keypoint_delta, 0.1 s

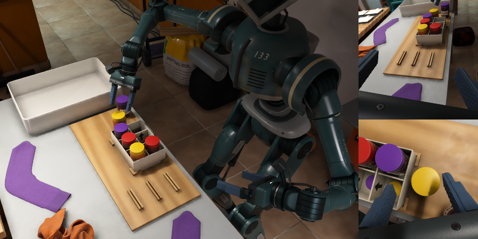R -224 848 1077, -25 88 -41, -86 0 52, 68. L 148 757 632, -74 29 60, 66 41 63, 110. Base. Camera 993, 0 65 76, 100 0 0

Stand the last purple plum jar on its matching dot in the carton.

R503501542478502502494501524 L500500500 B500500500
